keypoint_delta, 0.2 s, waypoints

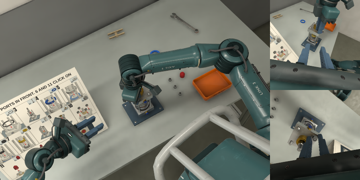R -90 862 430, -1 100 0, -28 0 -96, 18. L -216 795 314, 59 47 66, 74 0 -67, 28. Base. Camera 1019, -10 88 47, 99 11 0

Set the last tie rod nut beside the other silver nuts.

R500490499506501498493501504 L500500500 B500500500
